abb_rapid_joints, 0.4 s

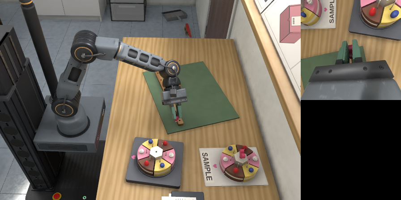R joints -3 18 98 -50 64 -76, 542 -101 107, 19 -68 -71, -97 -23 -3, 12. Torso joints 283. Base. Camera 467 -886 1002, -3 70 -72, 100 4 0
MoveAbsJ [-3.4,17.5,98.4,-50.2,63.8,-76.1], vmax, fine, tool0;
g_MoveTo 11.6;
Set_torso [283.2];
Set_base [0.0,0.0,0.0];

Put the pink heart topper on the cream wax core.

MoveAbsJ [10.5,12.1,99.9,-49.2,65.5,-79.6], vmax, fine, tool0;
g_MoveTo 9.3;
Set_base [0.1,0.0,0.0];
